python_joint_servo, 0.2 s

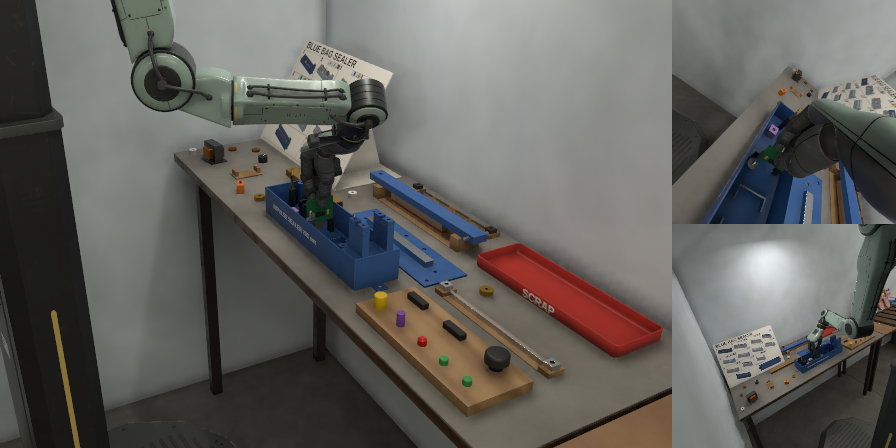R joints 26 3 84 37 -101 -108, 427 -40 87, 0 4 -100, 8 100 4, 0, tips 19 48 148, 30 64 150, 8 64 149, -13 52 67. Torso joints 836. Base. Camera -305 -1154 671, 51 74 -43, 83 -56 2
arm.servo_j([0.452, 0.047, 1.472, 0.644, -1.761, -1.893])
arm.gripper.move(0.000)
arm.move_thumb(0.019, 0.048, 0.148)
arm.move_index(0.030, 0.064, 0.150)
arm.move_middle(0.008, 0.064, 0.149)
arm.move_ring(-0.013, 0.052, 0.067)
torso.move(0.836)
base.move(0.000, 0.000, 0.000)

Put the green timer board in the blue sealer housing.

arm.servo_j([0.450, 0.048, 1.467, 0.643, -1.759, -1.898])
arm.move_thumb(0.023, 0.071, 0.139)
arm.move_index(0.027, 0.051, 0.144)
arm.move_middle(0.007, 0.055, 0.144)
